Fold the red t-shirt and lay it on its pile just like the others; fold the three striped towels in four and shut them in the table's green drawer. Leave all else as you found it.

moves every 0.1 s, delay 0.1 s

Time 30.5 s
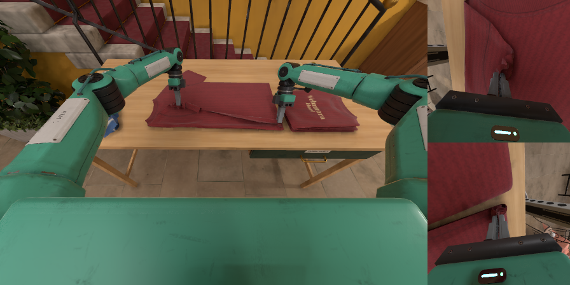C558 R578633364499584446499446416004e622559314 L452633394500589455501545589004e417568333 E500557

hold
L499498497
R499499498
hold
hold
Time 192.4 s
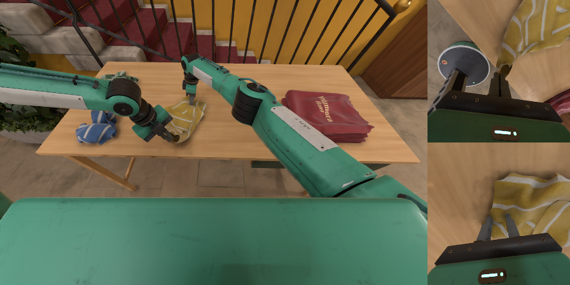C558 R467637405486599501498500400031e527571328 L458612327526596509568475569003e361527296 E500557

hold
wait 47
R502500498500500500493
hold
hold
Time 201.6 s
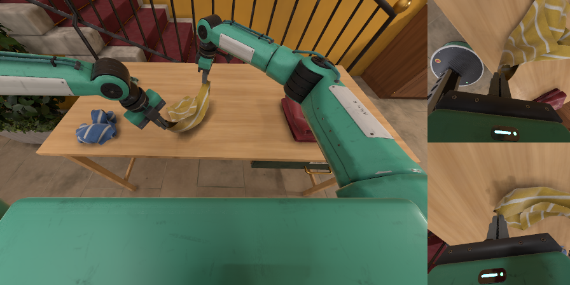C558 R488603403485598508476505403002e566557336 L454600335527595515561471574003e357524290 E500557

R525464500503516502500 L492470520503493499500e499491492
R526465499502516501500 L493470519503493499500e501490494
R527465500502516501500 L493470519503493500500e501491496
R526466500503516502500 L492470520503492499500e501493497
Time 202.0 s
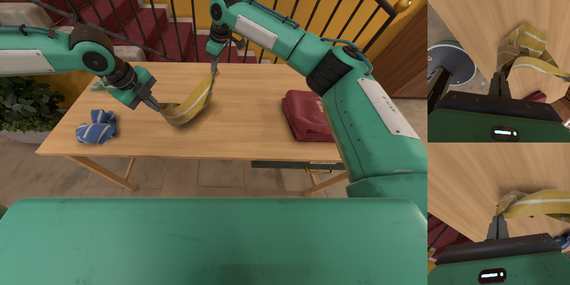C558 R501585403486597517450508414002e580549334 L449585345527594522551467579003e356519285 E500557

R523470501504516503500 L493473525503492498500e503493500
R520475503504515504500 L494476529504491498500
R519476504504515505500 L495477531504491498500
R519477503504516506500e516490495 L495476531504491498500
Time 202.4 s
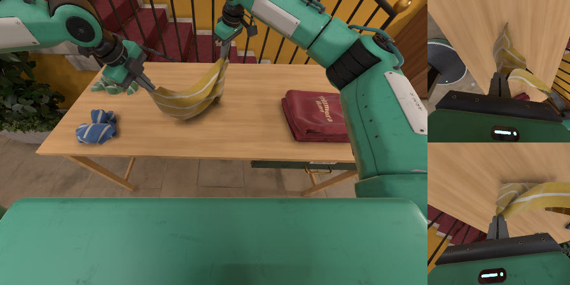C558 R509574404486596525433510426002e586545332 L446575355526592529541462583003e357517285 E500557

R519476503504515505500 L495476531504490498500
R519476503504515505500 L495476530504490498500
R519477503504515505500 L495476530504491499500e511491509
R520477503504515505500 L494476531505491499500e512489508
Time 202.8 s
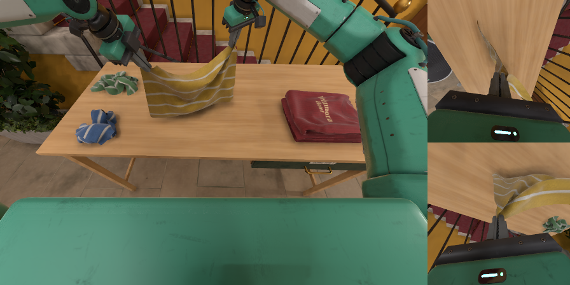C558 R517564406485593534417507444002e594541330 L444565369524590537528457586003e360515288 E500557

R519476503504516505500 L495476531505491498500e512491509
R518477503504516506500 L495477531504490498500e512493511
R514481501504514507500 L496481533504491498500e514494514
R511486500505513508500 L497486535505492497500e515495515
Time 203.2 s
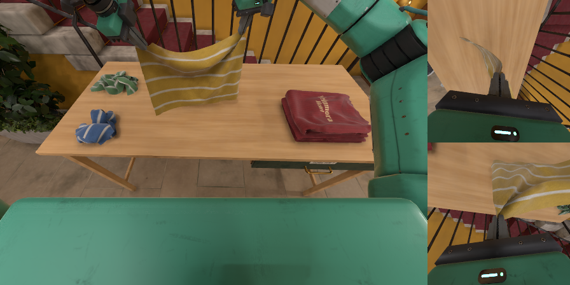C558 R526553408487589544405502469002e600538326 L441554385520586546513451586003e366509293 E500557

R508488499505513509500 L497488537505493497500
R508488499504513509500 L497488537504493498500
R508488498504513509500 L498487536504492497500
R508489498505512509500 L498489533504493497500e517498516
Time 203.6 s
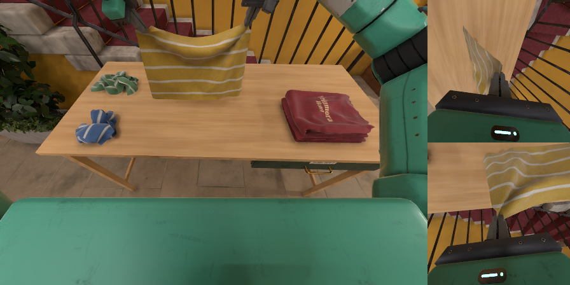C558 R529549408485584552401492485002e604538325 L439550399519583552503446584003e371509298 E500557

R505492498503508506500 L499492520503496499500
R502496499 L500496506502498500500
L499499499
hold
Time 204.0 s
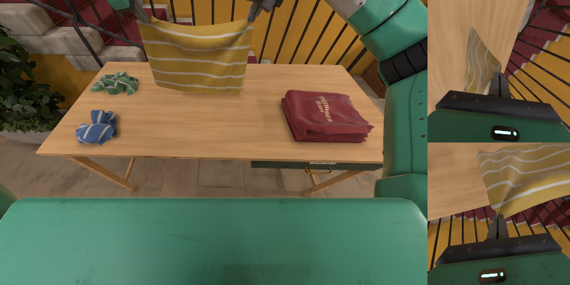C558 R531546408484580557401483497002e607539323 L438547409517581557496443582003e375508301 E500557

hold
hold
L501499498
R502499499
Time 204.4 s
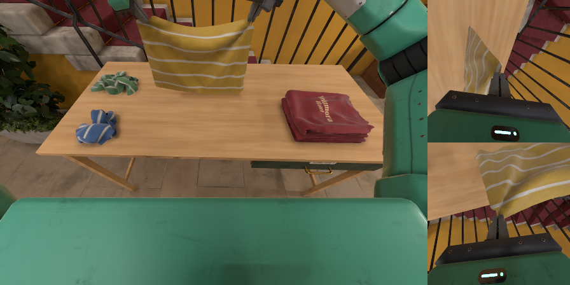C558 R531546408484580557401484496002e607539323 L438547409517580557496443582003e375508301 E500557

L501498498
hold
L501499498
R500499498
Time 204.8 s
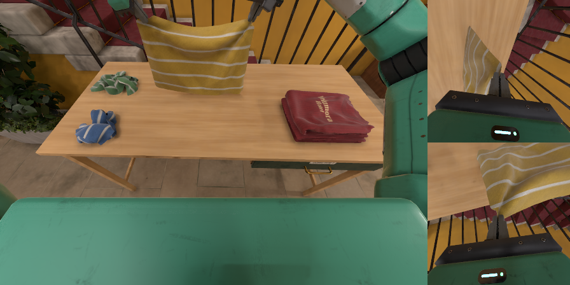C558 R531546408484580557401484496002e607539323 L439547409517580557496443582003e375508301 E500557

hold
hold
hold
hold
